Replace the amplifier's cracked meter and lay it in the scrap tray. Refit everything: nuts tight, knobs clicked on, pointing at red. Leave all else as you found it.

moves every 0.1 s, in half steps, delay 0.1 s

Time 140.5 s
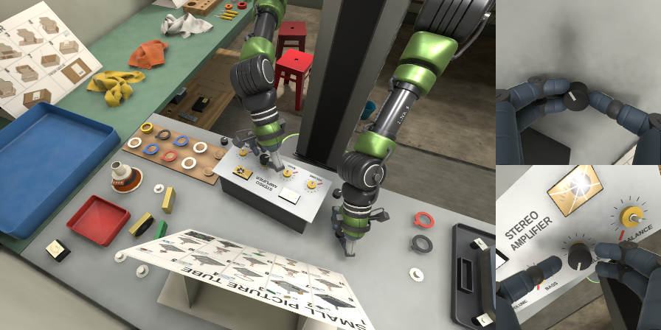C555 R506643354497600505452494588031t500476629i512523631m488523631e514565451 L557676314500600506500506400021t500519628i512481631m488481631e594562383

Rt500505500i500495500m500495500
R499502504t500505500i500495500m500495500 Lt500504501i500496500
Rt500505500i500495500m500495500 Lt500502501
Rt500499500i500499500m500498500
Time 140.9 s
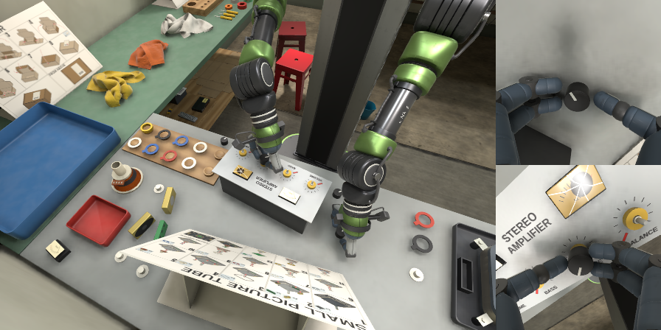C555 R506644354498600504452495588019t500481630i512518631m488518631e514565451 L557676314500600506500506400034t500525629i512475631m488475631e594562383

Rt500506496i500495497m500496497 Lt500501501
Rt500514491i500490494m500491494
Rt500519487i500486492m500487492
Rt500517488m500487493 L500496503t500501501
R500498503t500517489 L500480503498498499500
R499494502 L500456503
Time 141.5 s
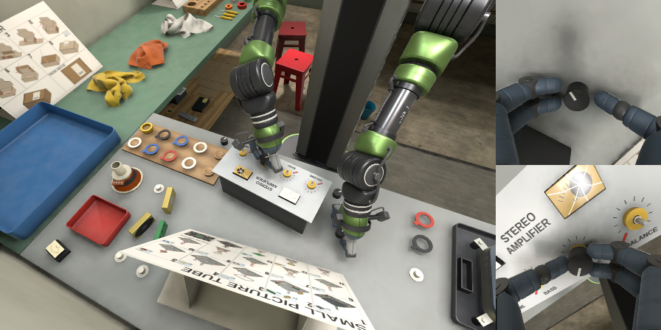C555 R506644354497600505452494588017t500483628i512517630m488517630e514565451 L557676314500600506500506400034t500526630i512475631m488475631e595562384

R499490502 L499424504
R500484503 L499396504
R500474503t500515491i500485492m500486492 L498378506
R498466506 L494370508502502501500
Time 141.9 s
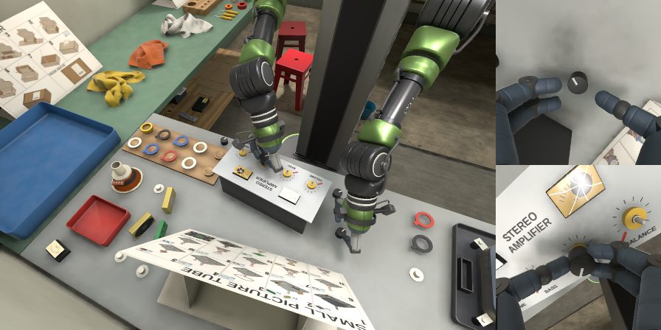C555 R506643354497600505452495588015t500485626i512518631m488517631e515566452 L557663314500600505501505400035t500526630i512475631m488475631e602565394

R492464517500498500500t500513494i500484491m500485492 L483376520500508500500
R484468535500494500500 L465386537499516502500
R471482569500488500500 L442418561497526500500
R460494600500482500500 L422448582496534499500
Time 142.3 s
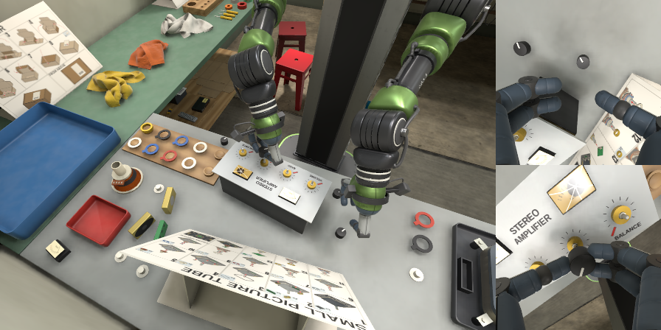C555 R505637357497600504450495587015t500485627i512518631m488517631e515566457 L554642317500600504496504400035t500526630i512475631m488475631e607566402

R451504623500480500500t500510495i500487492m500488493 L412476592496540499500
R448510631500478500500 L414492588494538501500
R449526626500478500500t500512494i500485491m500487492 L431506569496530502500
R455548614502480501500t500513493i500484490m500485491 L454516548499520502500
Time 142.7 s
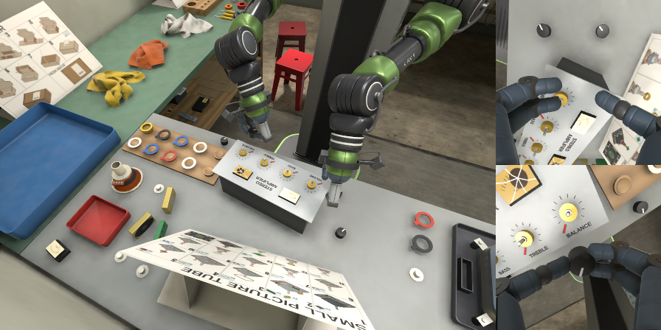C555 R497637377497600503441496580016t500485627i512518631m488517631e520566472 L540637332501600501475501403035t500526630i512475631m488475631e609566405

R468584583502486501500 L475516527499512502500
R479612552503492500500
R489632524t500510496i500486492m500488493
R494634511500498500500
